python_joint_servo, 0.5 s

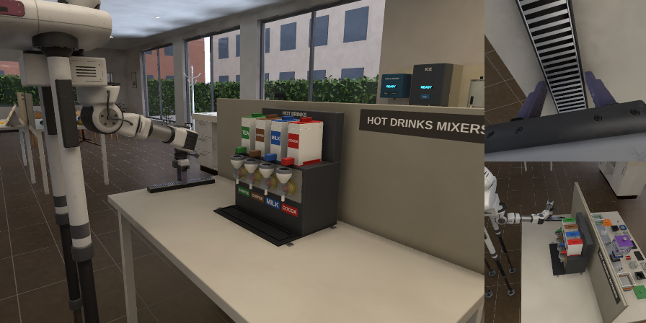R joints -7 71 -88 64 72 -84 78, 714 409 773, 0 0 -100, -10 -100 0, 64. Torso joints 680. Base. Camera -32 -1114 1246, 59 78 -21, 80 -60 0
arm.servo_j([-0.129, 1.246, -1.538, 1.124, 1.262, -1.460, 1.362])
arm.gripper.move(0.064)
torso.move(0.680)
base.move(0.000, 0.000, 0.000)

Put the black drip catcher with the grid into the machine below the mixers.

arm.servo_j([-0.128, 1.282, -1.532, 1.144, 1.290, -1.496, 1.376])
torso.move(0.682)
